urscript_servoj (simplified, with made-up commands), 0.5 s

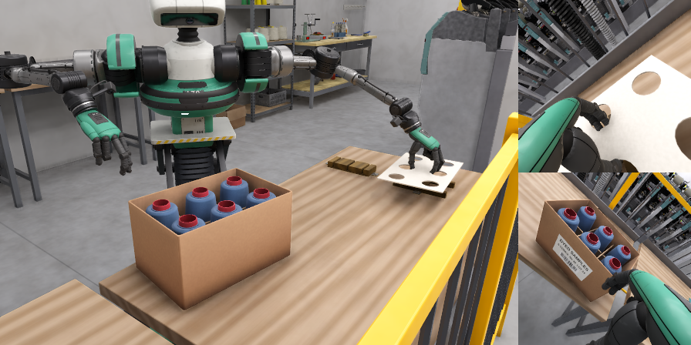R joints 67 90 -60 132 90 -54 -1, 397 -233 229, 0 -1 -100, 73 69 -1, 84, tips 15 -3 124, 24 96 126, 6 96 126, -10 40 66, -21 39 59. L joints 100 114 -115 82 80 -32 18, 276 744 87, 0 1 -100, -75 -66 0, 49, tips 15 -11 124, 23 -76 125, 6 -76 125, -10 -41 57, -21 -41 52. Torso joints 262. Base. Camera 1441 -106 597, -90 22 -37, 23 97 0
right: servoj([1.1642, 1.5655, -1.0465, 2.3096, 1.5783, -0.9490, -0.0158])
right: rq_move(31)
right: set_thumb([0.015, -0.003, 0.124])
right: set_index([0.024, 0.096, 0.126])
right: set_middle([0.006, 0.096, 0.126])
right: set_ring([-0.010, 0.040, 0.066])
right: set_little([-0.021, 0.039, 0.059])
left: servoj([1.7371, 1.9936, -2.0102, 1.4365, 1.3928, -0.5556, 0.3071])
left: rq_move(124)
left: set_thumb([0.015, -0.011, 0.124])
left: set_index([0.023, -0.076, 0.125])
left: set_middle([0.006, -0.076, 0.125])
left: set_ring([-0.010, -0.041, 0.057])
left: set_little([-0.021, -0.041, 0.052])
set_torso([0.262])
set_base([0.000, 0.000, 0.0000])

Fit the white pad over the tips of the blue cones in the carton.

right: servoj([1.1674, 1.5673, -1.0432, 2.3110, 1.5825, -0.9515, -0.0160])
right: set_thumb([0.015, -0.002, 0.125])
left: servoj([1.6942, 2.0882, -1.8645, 1.9042, 1.0171, -0.7889, 0.7706])
left: rq_move(163)
left: set_thumb([0.017, -0.039, 0.119])
left: set_index([0.023, -0.061, 0.122])
left: set_middle([0.005, -0.062, 0.121])
left: set_ring([-0.010, -0.042, 0.056])
set_torso([0.261])
